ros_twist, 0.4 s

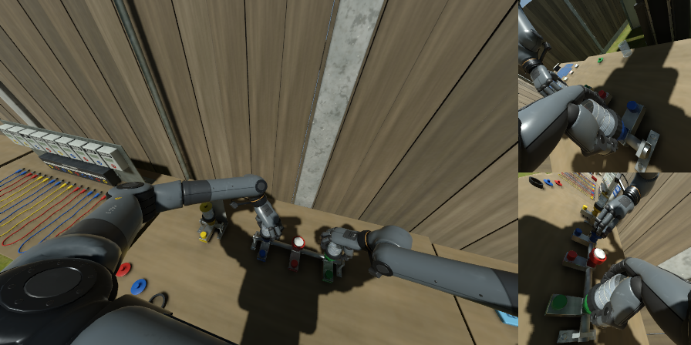R 472 -166 120, 0 0 -100, 42 91 0, 53, tips 18 12 124, 27 81 125, 6 83 125, -15 77 121. L 477 95 116, 0 -2 -100, 48 88 -1, 53, tips 16 -13 124, 27 -83 125, 6 -83 125, -15 -76 121. Base. Camera 130 23 777, 70 21 -68, 29 -96 0

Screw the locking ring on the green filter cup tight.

right_twist: {linear: {x: 0.001, y: 0.002, z: 0.001}, angular: {x: 0.02, y: 0.01, z: -0.81}}
right_gripper: {position: 0.038}
right_thumb: {thumb_x: 0.000, thumb_y: 0.000, thumb_z: 0.000}
right_index: {index_x: 0.000, index_y: 0.000, index_z: 0.000}
right_middle: {middle_x: 0.000, middle_y: 0.000, middle_z: 0.000}
right_ring: {ring_x: 0.000, ring_y: 0.000, ring_z: 0.000}
left_twist: {linear: {x: 0.000, y: 0.000, z: 0.000}, angular: {x: 0.02, y: -0.02, z: -0.81}}
left_gripper: {position: 0.038}
left_thumb: {thumb_x: 0.000, thumb_y: 0.000, thumb_z: 0.000}
left_index: {index_x: 0.000, index_y: 0.000, index_z: 0.000}
left_middle: {middle_x: 0.000, middle_y: 0.000, middle_z: 0.000}
left_ring: {ring_x: 0.000, ring_y: 0.000, ring_z: 0.000}
cmd_vel: {linear: {x: 0.000, y: 0.000}, angular: {z: 0.000}}
